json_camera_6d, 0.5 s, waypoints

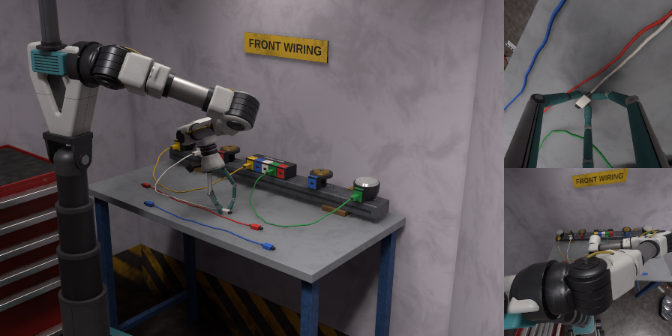R -102 145 2277, 23 96 16, 41 -25 88, 24, tips 0 -21 199, 12 8 198, -17 10 200. Base. Camera 885, 0 -95 -32
{"arm": {"position": [-0.102, 0.145, 2.277], "rotation": [-0.886, 0.132, 0.445, 0.406, -0.246, 0.880], "gripper": 0.024, "thumb": [0.000, -0.021, 0.199], "index": [0.012, 0.008, 0.198], "middle": [-0.017, 0.010, 0.200]}, "base": [0.000, 0.000, 0.000]}

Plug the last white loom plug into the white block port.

{"arm": {"position": [-0.102, 0.148, 2.276], "rotation": [-0.886, 0.134, 0.445, 0.406, -0.244, 0.881], "gripper": 0.000, "thumb": [0.000, -0.009, 0.196], "index": [0.004, 0.002, 0.195], "middle": [-0.008, 0.003, 0.196]}, "base": [0.000, 0.000, 0.000]}
